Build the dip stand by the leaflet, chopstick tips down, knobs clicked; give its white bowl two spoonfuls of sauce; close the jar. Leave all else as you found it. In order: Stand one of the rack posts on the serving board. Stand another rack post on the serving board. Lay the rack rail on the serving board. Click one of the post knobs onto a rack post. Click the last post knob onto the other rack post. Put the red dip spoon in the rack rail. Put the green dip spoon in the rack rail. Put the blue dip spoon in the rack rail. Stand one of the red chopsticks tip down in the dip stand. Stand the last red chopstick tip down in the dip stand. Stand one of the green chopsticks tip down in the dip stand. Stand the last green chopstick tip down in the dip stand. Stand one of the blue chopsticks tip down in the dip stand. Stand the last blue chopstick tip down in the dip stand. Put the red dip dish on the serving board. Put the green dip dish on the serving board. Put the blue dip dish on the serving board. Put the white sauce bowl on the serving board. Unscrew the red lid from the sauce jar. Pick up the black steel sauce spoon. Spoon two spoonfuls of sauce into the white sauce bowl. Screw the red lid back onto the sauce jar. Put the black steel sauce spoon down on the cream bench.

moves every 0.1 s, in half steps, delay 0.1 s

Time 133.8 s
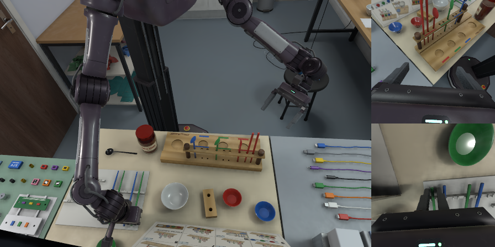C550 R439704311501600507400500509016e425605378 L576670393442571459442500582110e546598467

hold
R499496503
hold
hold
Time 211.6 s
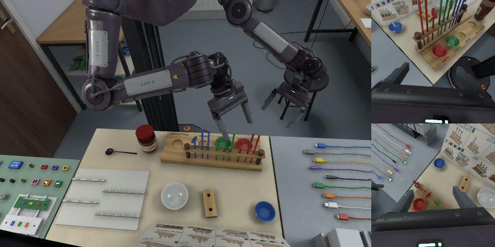C550 R536644359535582454419502441090e434606374 L576670393442571459442500582110e545599466

R527514403492476496500
R527532410493478493500
R525554421493480493500
R519572435494482494500
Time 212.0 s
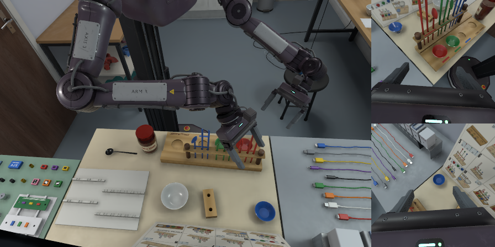C550 R542649337545578457430501428090e431589358 L576670393442571459442500582110e545599466

R514588452495486496500
R510600467496490498500
R507604478498494497500
R507604481498496497500e544534519
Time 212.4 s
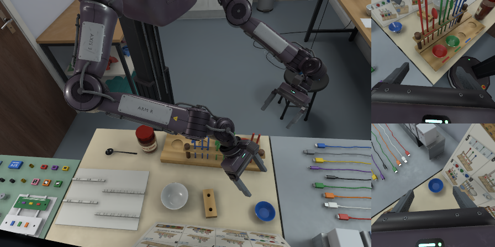C550 R545669326551576459437500422090e434591359 L576670393442571459442500582110e545599466

R509598484497496499500
R513586484497496499500
R516564487
R514538493
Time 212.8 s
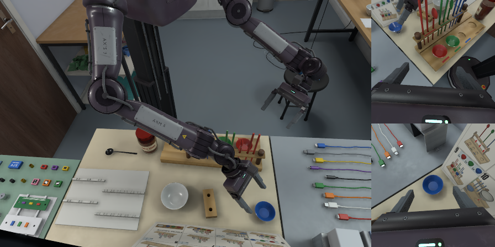C550 R548689321553574460440500420090e443598363 L576670393442571459442500582110e545599466

R507516500
hold
R501498504
hold
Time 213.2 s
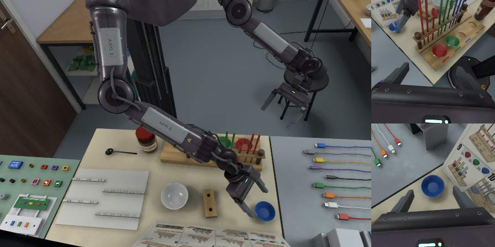C550 R550692320553574459440500420090e448600365 L576670393442571459442500582110e545599466

R501502502
R509514496
R519526490500498500500
R526534485
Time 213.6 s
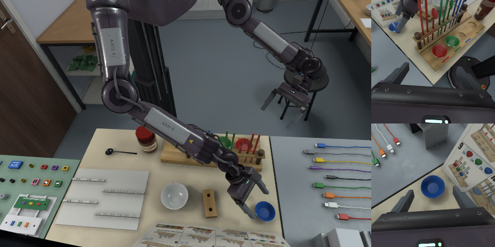C550 R552695319553574460440500420090e451601366 L576670393442571459442500582110e545599466

R527536482
R521528488
R513516494
R503506498
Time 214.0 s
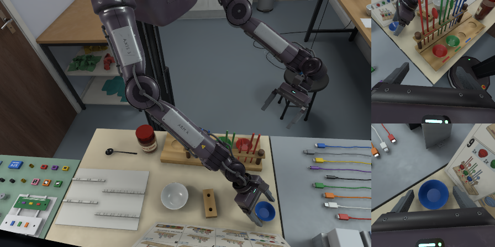C550 R557702315554574460440500420090e465603370 L576670393442571459442500582110e545599466

hold
hold
R498496504500500500473
hold
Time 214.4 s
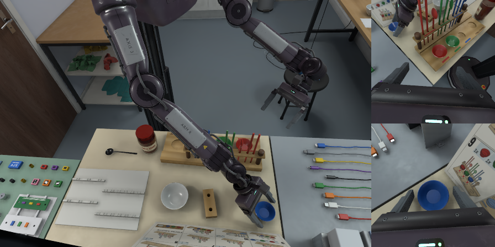C550 R557703315554574460440500420090e468603371 L575670393442571459442500582110e545599466

hold
hold
hold
hold
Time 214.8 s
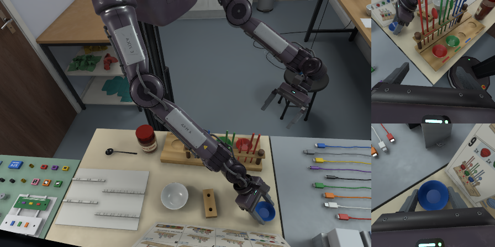C550 R557703315554574460440500420066e468603371 L576670393442571459442500582110e545599466

hold
R498496504500500500497
R498496504500500500497
R498496504500500500497
R498496504500500500497
R498496504500500500497
R498496504500502500497
hold
R499496503
hold
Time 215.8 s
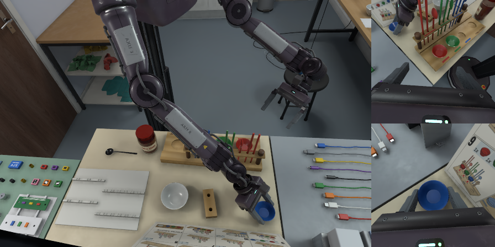C550 R557703315553575460440500420066e467603371 L576670393442571459442500582110e545599466

hold
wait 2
R498494504
hold
R498494504
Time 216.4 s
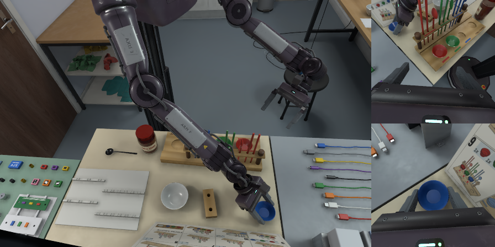C550 R557703315553575460440500420066e467603371 L576670393442571459442500582110e545599466

hold
hold
hold
R498478504
R498456504
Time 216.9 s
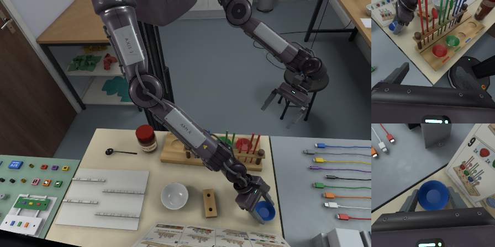C550 R557703315553575460440500420066e467603371 L576670393442571459442500582110e545599466

R498432504499498498500
R499414503e451474463
R499400503500498500500
R501394502
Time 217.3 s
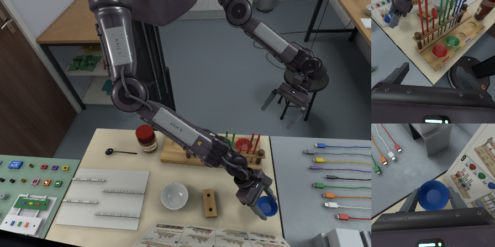C550 R557689315554574460440500420066e456600365 L576670393442571459442500582110e545599466

R501392502500498500500
R501392504
R497392509500498500500e473466474
R491396516500496500500e475464476
